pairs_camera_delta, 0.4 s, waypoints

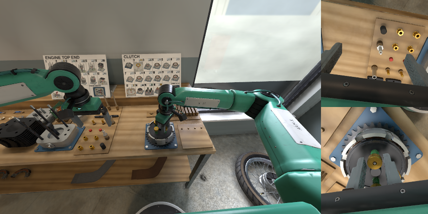R 26 110 572, 0 76 65, -56 54 -63, 30. L -276 70 449, 0 75 66, -100 3 -4, 110. Base. Camera 548, 0 -76 -65

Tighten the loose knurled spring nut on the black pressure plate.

R: position x=+0 y=+1 z=+0 rotation rx=+0.4 ry=+39.1 rz=+33.3 grip=-20 | L: position x=+0 y=+0 z=+0 rotation rx=+0.0 ry=+0.0 rz=+0.0 | base forward=+0 left=+0 turn_left=+0.0
